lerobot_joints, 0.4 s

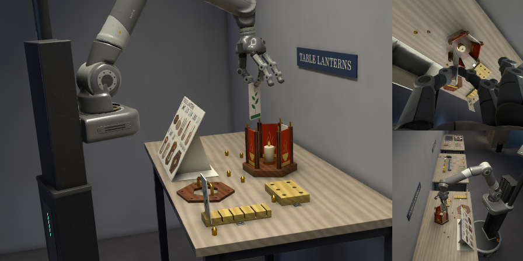R joints -6 26 -12 89 -21 73 47, 646 -66 344, 4 -11 -99, 30 -95 12, 0, tips 0 -13 175, 30 99 175, 0 8 177, -30 94 177. Torso joints 851. Base. Camera -483 -1592 614, 48 85 -23, 86 -50 -6
{"j1.pos": -5.7, "j2.pos": 26.0, "j3.pos": -12.3, "j4.pos": 89.4, "j5.pos": -21.3, "j6.pos": 73.3, "j7.pos": 47.1, "grip.pos": 0, "thumb_x.pos": 0.0, "thumb_y.pos": -12.6, "thumb_z.pos": 175.3, "index_x.pos": 30.3, "index_y.pos": 98.9, "index_z.pos": 175.2, "middle_x.pos": 0.0, "middle_y.pos": 8.0, "middle_z.pos": 177.4, "ring_x.pos": -30.3, "ring_y.pos": 94.2, "ring_z.pos": 176.7, "t1.pos": 851.3, "forward.pos": 0.0, "left.pos": 0.0, "turn_left.pos": 0.0}

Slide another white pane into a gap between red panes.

{"j1.pos": -6.6, "j2.pos": 26.3, "j3.pos": -12.1, "j4.pos": 90.0, "j5.pos": -21.0, "j6.pos": 72.3, "j7.pos": 48.5, "grip.pos": 0, "thumb_x.pos": 0.0, "thumb_y.pos": -2.5, "thumb_z.pos": 171.2, "index_x.pos": 30.3, "index_y.pos": 98.8, "index_z.pos": 175.2, "middle_x.pos": 0.0, "middle_y.pos": -7.9, "middle_z.pos": 170.2, "ring_x.pos": -30.3, "ring_y.pos": 94.1, "ring_z.pos": 176.8, "t1.pos": 851.3, "forward.pos": 0.0, "left.pos": 0.0, "turn_left.pos": 0.0}
